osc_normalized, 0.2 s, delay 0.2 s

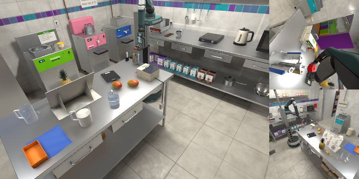R 232 -494 1114, -30 -50 -81, 85 -52 0, 15, tips 15 26 124, 16 66 125, 6 45 63. Base. Camera 1482 -1837 1823, -57 58 -59, 74 67 -5

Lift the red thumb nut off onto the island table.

[-0.158, -0.155, 0.005, -0.001, 0.001, -0.094, 1.00, 0.000, 0.000, 0.000, 0.000, 0.000, 0.000, 0.000, 0.000, 0.000, 0.000, 0.000, 0.000]
